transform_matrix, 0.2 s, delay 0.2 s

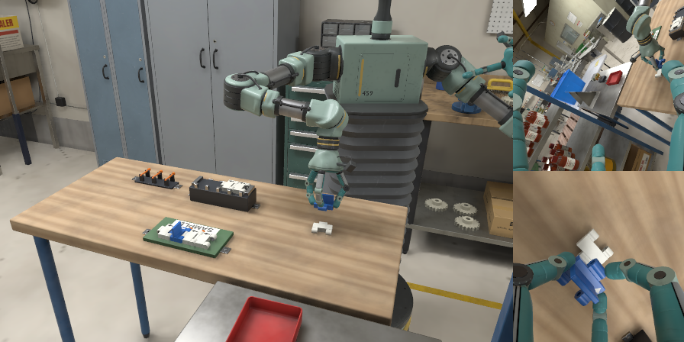R 500 -229 980, 30 -7 -95, 10 -99 10, 44, tips 0 -38 147, 14 8 141, -30 19 146. L 377 220 1321, 49 -86 -12, -83 -42 -37, 142, tips 0 82 147, 71 -41 147, -71 -41 147. Base. Camera 1535 -383 1571, -90 -2 -43, -2 100 -1
right matrix: 0.949 0.098 0.300 0.500 0.125 -0.990 -0.069 -0.229 0.290 0.103 -0.952 0.980; gripper: 0.044; thumb: 0.000 -0.038 0.147; index: 0.014 0.008 0.141; middle: -0.030 0.019 0.146
left matrix: -0.266 -0.828 0.493 0.377 -0.277 -0.424 -0.862 0.220 0.923 -0.366 -0.117 1.321; gripper: 0.142; thumb: 0.000 0.082 0.147; index: 0.071 -0.041 0.147; middle: -0.071 -0.041 0.147
base: 0.000 0.000 0.000

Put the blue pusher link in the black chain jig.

right matrix: 0.873 -0.428 0.234 0.440 -0.402 -0.903 -0.155 -0.348 0.277 0.041 -0.960 1.000; gripper: 0.029; thumb: 0.000 -0.023 0.143; middle: -0.018 0.000 0.140
left matrix: -0.266 -0.828 0.494 0.377 -0.278 -0.424 -0.862 0.220 0.923 -0.367 -0.117 1.321
